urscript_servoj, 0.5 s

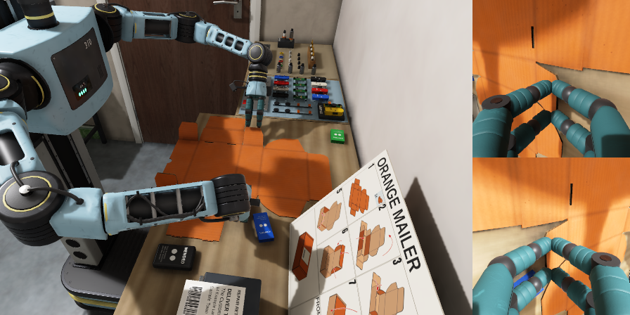R joints 72 49 -79 75 114 -71 -73, 550 -194 46, 0 60 -80, 0 80 60, 0, tips 18 -6 132, 19 6 131, -19 6 130, -19 -6 131. L joints 73 45 -80 75 113 -69 -69, 552 155 48, -1 -59 -80, 1 80 -59, 0, tips 18 6 132, 19 -6 130, -19 -6 130, -19 6 130. Torso joints 650. Base. Camera 612 -686 634, -11 74 -66, 99 14 0
servoj([1.2506, 0.8632, -1.3748, 1.3027, 1.9977, -1.2305, -1.2780]) # right
rq_move(255) # right
set_thumb([0.018, -0.006, 0.132]) # right
set_index([0.019, 0.006, 0.131]) # right
set_middle([-0.019, 0.006, 0.130]) # right
set_ring([-0.019, -0.006, 0.131]) # right
servoj([1.2743, 0.7891, -1.4008, 1.3149, 1.9709, -1.2010, -1.2048]) # left
rq_move(255) # left
set_thumb([0.018, 0.006, 0.132]) # left
set_index([0.019, -0.006, 0.130]) # left
set_middle([-0.019, -0.006, 0.130]) # left
set_ring([-0.019, 0.006, 0.130]) # left
set_torso([0.650])
set_base([0.000, 0.000, 0.0000])

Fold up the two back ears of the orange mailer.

servoj([1.3817, 0.7184, -1.4522, 1.3687, 1.8762, -1.2325, -1.0079]) # right
set_thumb([0.018, 0.002, 0.127]) # right
set_index([0.019, -0.004, 0.125]) # right
set_middle([-0.019, -0.003, 0.125]) # right
set_ring([-0.019, 0.004, 0.125]) # right
servoj([1.4123, 0.6009, -1.4967, 1.3475, 1.8637, -1.1797, -0.9242]) # left
rq_move(254) # left
set_thumb([0.018, -0.003, 0.128]) # left
set_index([0.019, 0.005, 0.125]) # left
set_middle([-0.019, 0.005, 0.125]) # left
set_ring([-0.019, -0.006, 0.125]) # left
set_torso([0.649])
set_base([0.000, 0.000, -0.0004])
